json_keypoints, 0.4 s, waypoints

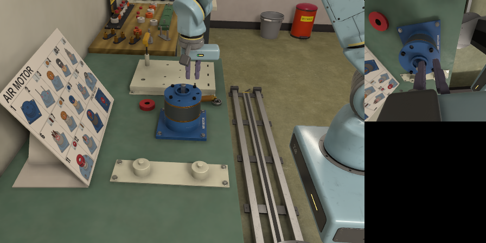R 475 -215 144, 0 0 -100, -100 -8 0, 15. Base. Camera 463 624 574, 3 -81 -58, -100 -5 2
{"arm": {"points": [475.4, -215.4, 264.2, 492.6, -214.1, 144.2, 458.1, -216.8, 144.2]}, "base": [0.0, 0.0, 0.000]}

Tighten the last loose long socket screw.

{"arm": {"points": [493.3, -189.3, 264.8, 502.7, -174.8, 144.8, 484.1, -203.8, 144.8]}}
